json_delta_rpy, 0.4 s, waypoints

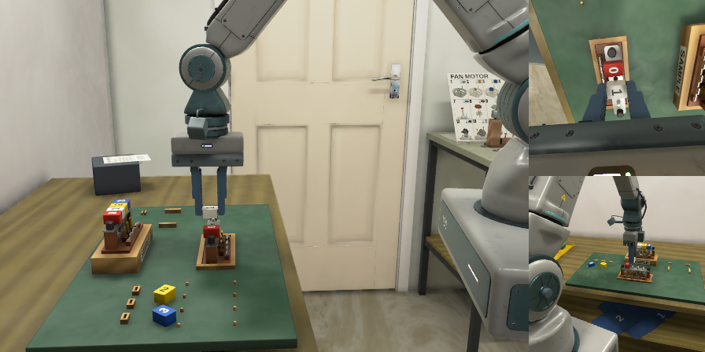R 556 9 100, 0 0 -100, 98 19 0, 25. Base. Camera 347 778 354, 15 -96 -25, -99 -15 0

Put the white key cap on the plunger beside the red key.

{"arm": {"position": {"x": -2.1, "y": -2.3, "z": -12.5}, "rotation": {"roll": -0.1, "pitch": 0.0, "yaw": 1.6}, "grip": 0.00}, "base": {"forward": -0.1, "left": 0.0, "turn_left": 0.0}}
